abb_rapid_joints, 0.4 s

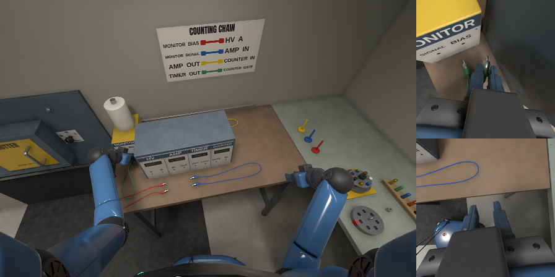R joints 32 -5 125 22 -98 -40, 439 -354 190, 49 14 -86, 26 -97 -1, 28. L joints 28 18 75 27 -71 -54, 603 375 84, 52 -21 -83, -38 -92 0, 13. Torso joints 806. Base. Head 0 52. Camera 97 -15 876, 62 1 -79, 0 -100 -1
T_ROB_R: MoveAbsJ [32.1,-4.7,124.7,22.2,-97.7,-39.7], vmax, fine, tool0;
T_ROB_R: g_MoveTo 28.2;
T_ROB_L: MoveAbsJ [27.7,17.8,74.5,27.5,-71.1,-54.2], vmax, fine, tool0;
T_ROB_L: g_MoveTo 12.7;
Set_torso [806.0];
Set_base [0.0,0.0,0.0];
Set_head [0.0,52.1];

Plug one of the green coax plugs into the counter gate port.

T_ROB_L: MoveAbsJ [34.8,9.0,96.8,35.1,-82.1,-54.7], vmax, fine, tool0;
T_ROB_L: g_MoveTo 0.0;
Set_base [-0.2,0.1,0.0];
Set_head [0.0,52.2];
